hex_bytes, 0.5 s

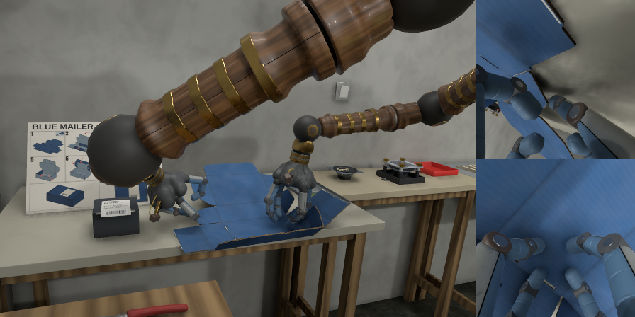R 165 430 1000, -17 98 -6, -38 0 93, 50, tips 0 -35 179, 34 0 179, 0 35 179, -35 0 179. L -122 434 1020, 53 73 44, -66 68 -33, 14, tips 0 0 179, 34 0 132, 0 -34 132, -34 0 132. Base. Camera 457, 1 24 97, 100 -5 0

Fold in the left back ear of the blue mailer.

8077F87FD800800800BE28008008008008008008008008008008008009995FF7227C476C6E0ECF800800800800800800800800800800800800800800800
